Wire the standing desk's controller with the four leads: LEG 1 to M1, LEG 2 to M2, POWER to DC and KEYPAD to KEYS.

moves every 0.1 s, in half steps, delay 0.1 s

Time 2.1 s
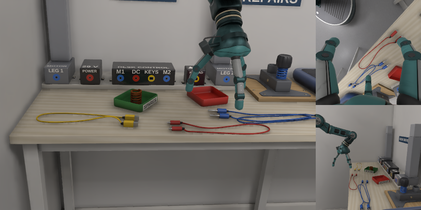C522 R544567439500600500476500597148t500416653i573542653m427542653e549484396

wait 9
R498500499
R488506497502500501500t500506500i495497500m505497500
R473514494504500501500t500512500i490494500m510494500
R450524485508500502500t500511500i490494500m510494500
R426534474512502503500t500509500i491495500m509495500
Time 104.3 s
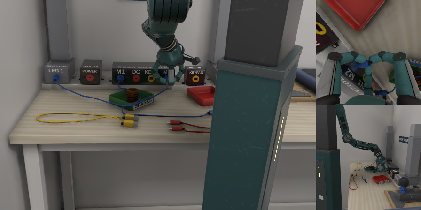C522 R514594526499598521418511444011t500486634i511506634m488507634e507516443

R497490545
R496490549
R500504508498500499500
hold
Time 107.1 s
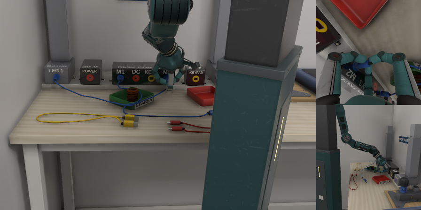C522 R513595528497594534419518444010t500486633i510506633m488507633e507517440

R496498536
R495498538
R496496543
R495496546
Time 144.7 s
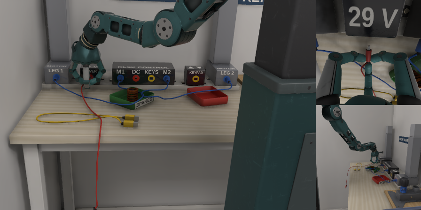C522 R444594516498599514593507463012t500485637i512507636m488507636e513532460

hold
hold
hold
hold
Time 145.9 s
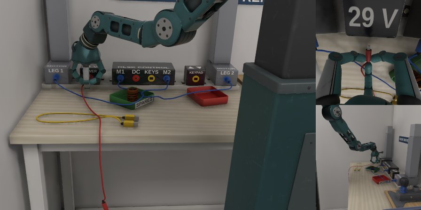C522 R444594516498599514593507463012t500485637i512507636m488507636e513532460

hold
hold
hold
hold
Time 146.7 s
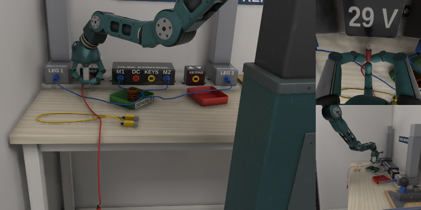C522 R444594516498599514593507463012t500485637i512507636m488507636e513532460

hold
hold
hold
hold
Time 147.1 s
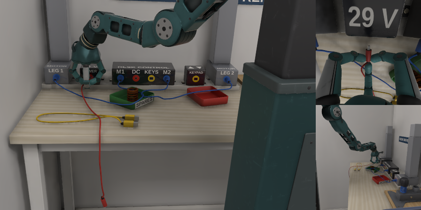C522 R444594516498599514593507463012t500485637i512507636m488507636e513532460

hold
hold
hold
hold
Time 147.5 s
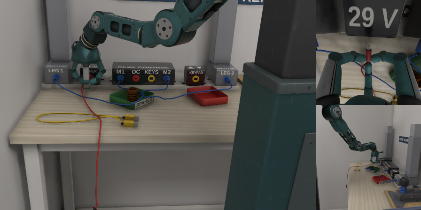C522 R444594516498599514593507463012t500485637i512507636m488507636e513532460

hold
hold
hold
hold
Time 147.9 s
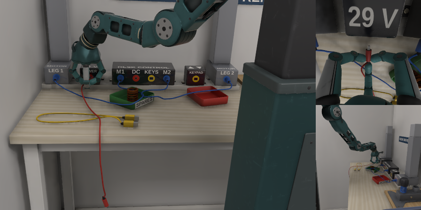C522 R444594516498599514593507463012t500485637i512507636m488507636e513532460

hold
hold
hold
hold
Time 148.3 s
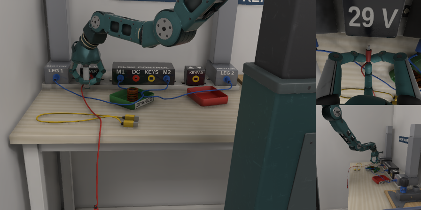C522 R444594516498599514593507463012t500485637i512507636m488507636e513532460

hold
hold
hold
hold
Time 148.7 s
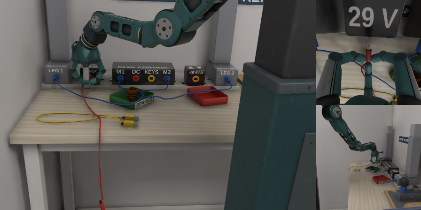C522 R444594516498599514593507463012t500485637i512507636m488507636e513532460

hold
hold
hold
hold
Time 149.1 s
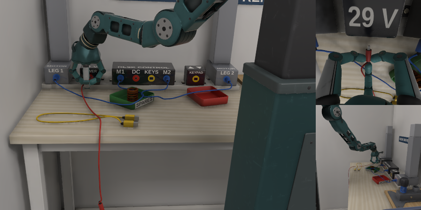C522 R444594516498599514593507463012t500485637i512507636m488507636e513532460

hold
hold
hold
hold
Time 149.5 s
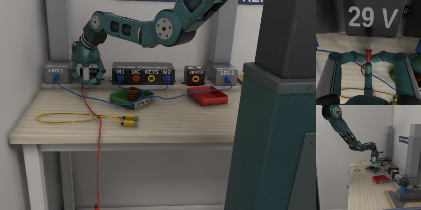C522 R444594516498599514593507463012t500485637i512507636m488507636e513532460

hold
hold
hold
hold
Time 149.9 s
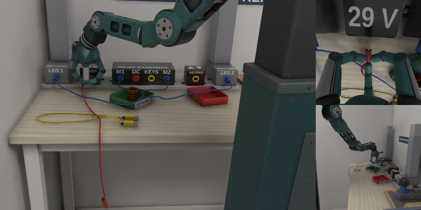C522 R444594516498599514593507463012t500485637i512507636m488507636e513532460

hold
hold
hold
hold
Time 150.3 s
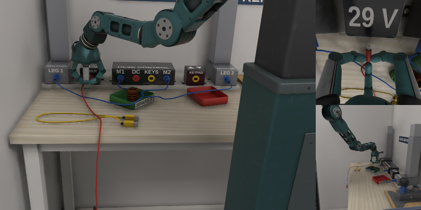C522 R444594516498599514593507463012t500485637i512507636m488507636e513532460

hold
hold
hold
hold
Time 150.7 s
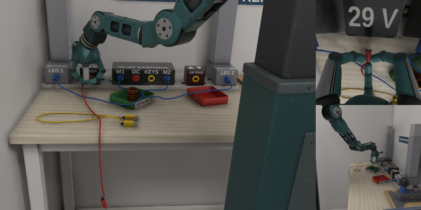C522 R444594516498599514593507463012t500485637i512507636m488507636e513532460

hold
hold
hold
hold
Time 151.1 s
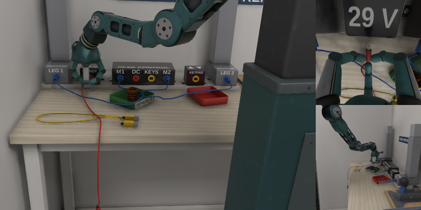C522 R444594516498599514593507463012t500485637i512507636m488507636e513532460

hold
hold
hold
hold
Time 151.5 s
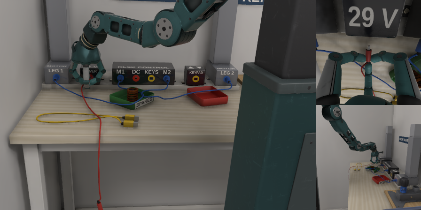C522 R444594516498599514593507463012t500485637i512507636m488507636e513532460

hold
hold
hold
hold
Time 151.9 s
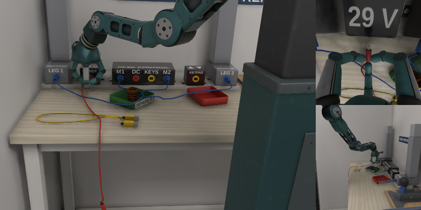C522 R444594516498599514593507463012t500485637i512507636m488507636e513532460

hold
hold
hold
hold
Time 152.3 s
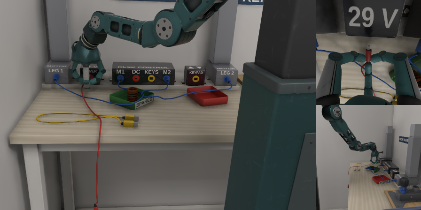C522 R444594516498599514593507463012t500485637i512507636m488507636e513532460

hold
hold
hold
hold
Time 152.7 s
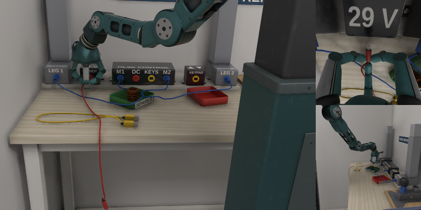C522 R444594516498599514593507463012t500485637i512507636m488507636e513532460

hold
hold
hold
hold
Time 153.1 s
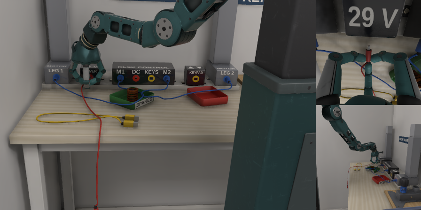C522 R444594516498599514593507463012t500485637i512507636m488507636e513532460

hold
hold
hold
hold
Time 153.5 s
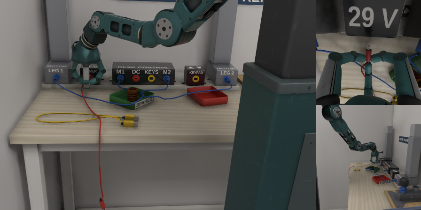C522 R444594516498599514593507463012t500485637i512507636m488507636e513532460

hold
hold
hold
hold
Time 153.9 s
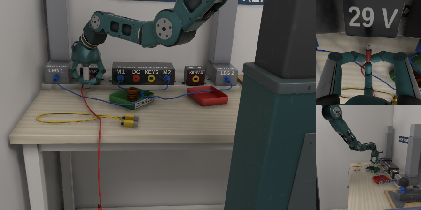C522 R444594516498599514593507463012t500485637i512507636m488507636e513532460

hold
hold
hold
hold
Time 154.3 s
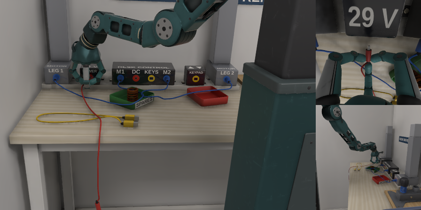C522 R444594516498599514593507463012t500485637i512507636m488507636e513532460

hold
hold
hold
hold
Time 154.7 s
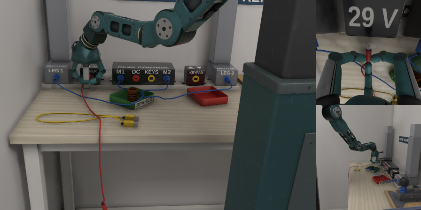C522 R444594516498599514593507463012t500485637i512507636m488507636e513532460

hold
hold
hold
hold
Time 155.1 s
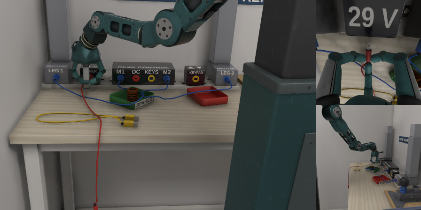C522 R444594516498599514593507463012t500485637i512507636m488507636e513532460

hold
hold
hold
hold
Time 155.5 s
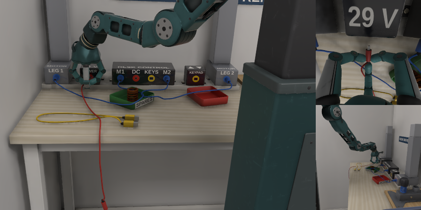C522 R444594516498599514593507463012t500485637i512507636m488507636e513532460

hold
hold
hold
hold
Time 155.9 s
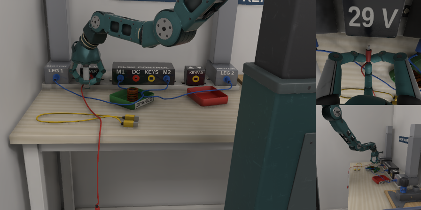C522 R444594516498599514593507463012t500485637i512507636m488507636e513532460

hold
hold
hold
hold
